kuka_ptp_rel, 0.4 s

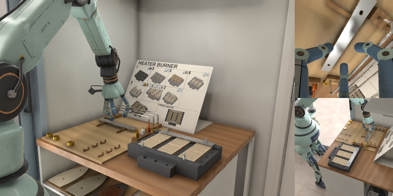R joints -21 39 90 -12 35 29, 559 197 60, 20 -1 -98, 98 0 20, 46, tips 0 -31 147, 27 15 146, -27 16 146. Torso joints 291. Base. Camera -246 -577 405, 77 59 -24, 61 -79 2

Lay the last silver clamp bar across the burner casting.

PTP_REL {A1 -0.11, A2 0.25, A3 0.48, A4 -0.62, A5 -1.21, A6 0.74}
GRIP(46.4)
